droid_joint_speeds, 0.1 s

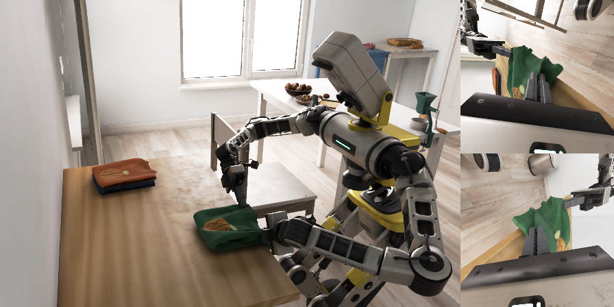R joints 52 56 -62 109 -67 54 -147, 408 -88 32, 0 83 -56, 1 56 83, 4. L joints 51 55 -61 109 -67 54 -146, 405 81 34, -1 -83 -55, 0 55 -83, 4. Torso joints 226. Base. Camera 859 933 710, -33 -85 -41, -94 35 3

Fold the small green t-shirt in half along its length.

[-0.04, -0.02, 0.02, -0.04, 0.05, 0.03, -0.15, 0.99, 0.05, -0.01, -0.04, 0.04, -0.10, 0.03, 0.07, 1.00, 0.000, 0.000, 0.000, 0.00]
